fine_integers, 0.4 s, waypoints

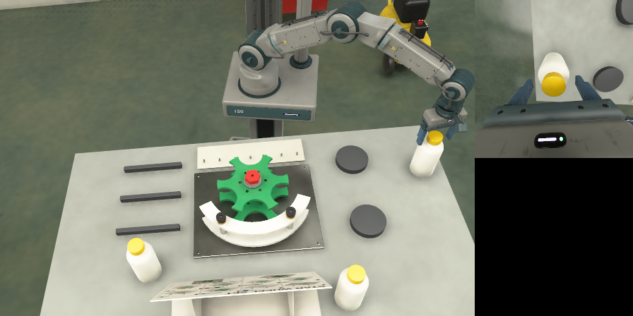R 359 585 155, 0 0 -100, 33 -94 0, 86. Base. Camera 1331 177 1259, -60 -14 -79, -14 99 -7
35944,58473,15530,30947,5286,-65,8616,0,0,0

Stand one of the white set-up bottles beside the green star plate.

35940,58521,15520,30949,5288,-60,4616,-1,0,-3
